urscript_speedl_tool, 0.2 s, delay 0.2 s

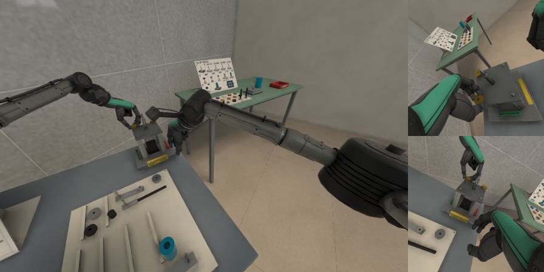R -112 317 382, -16 98 -10, -47 1 88, 35, tips 15 22 124, 24 72 126, 6 71 125, -10 40 66, -21 39 59. L -318 291 511, 0 100 0, -60 0 -80, 14, tips 19 -33 123, 26 -64 125, 6 -60 124, -10 -43 56, -22 -41 51. Base. Head 6 21. Camera 1209, -1 57 82, 100 2 0

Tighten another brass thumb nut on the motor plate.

speedl(in_tool([-0.035, -0.135, 0.009, -0.04, -0.29, 0.34]), a=5) # right
rq_move(153) # right
set_thumb([0.000, 0.000, 0.000]) # right
set_index([0.000, 0.000, 0.000]) # right
set_middle([0.000, 0.000, 0.000]) # right
set_ring([0.000, 0.000, 0.000]) # right
set_little([0.000, 0.000, 0.000]) # right
speedl(in_tool([-0.013, 0.000, -0.007, 0.00, 0.00, 0.00]), a=5) # left
rq_move(213) # left
set_thumb([0.011, 0.051, 0.015]) # left
set_index([0.009, -0.030, 0.010]) # left
set_middle([-0.001, -0.024, 0.010]) # left
set_ring([0.000, 0.000, 0.000]) # left
set_little([0.000, 0.000, 0.000]) # left
set_base([0.000, -0.001, 0.00])
set_head([0.00, 0.00])
